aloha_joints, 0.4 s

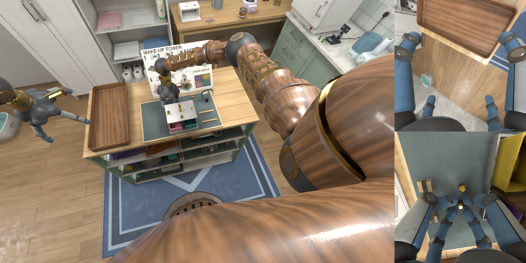R joints 22 77 -117 65 97 -66 -83, 719 -131 894, -14 3 -99, -56 82 10, 24, tips 0 -21 178, 22 0 179, 0 22 179, -22 0 179. L joints 69 69 -86 119 55 -89 101, 665 352 1161, 40 3 -91, -52 -81 -26, 195, tips 0 110 179, 110 0 179, 0 -110 179, -110 0 179. Torso joints 503. Camera 64 -24 1733, 44 -19 -88, -40 -91 0
[1.199, 1.209, -1.503, 2.083, 0.964, -1.549, 1.764, 1.00, 0.000, 0.110, 0.179, 0.110, 0.000, 0.179, 0.000, -0.110, 0.179, -0.110, 0.000, 0.179, 0.385, 1.346, -2.038, 1.128, 1.695, -1.145, -1.442, 0.12, 0.000, -0.021, 0.178, 0.022, 0.000, 0.179, 0.000, 0.022, 0.179, -0.022, 0.000, 0.179, 0.503]

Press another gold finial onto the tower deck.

[1.199, 1.210, -1.503, 2.083, 0.965, -1.549, 1.764, 1.00, 0.000, 0.110, 0.179, 0.110, 0.000, 0.179, 0.000, -0.110, 0.179, -0.110, 0.000, 0.179, 0.384, 1.339, -2.039, 1.123, 1.689, -1.140, -1.442, 0.06, 0.000, -0.015, 0.178, 0.014, 0.000, 0.179, 0.000, 0.016, 0.179, -0.015, 0.000, 0.179, 0.503]
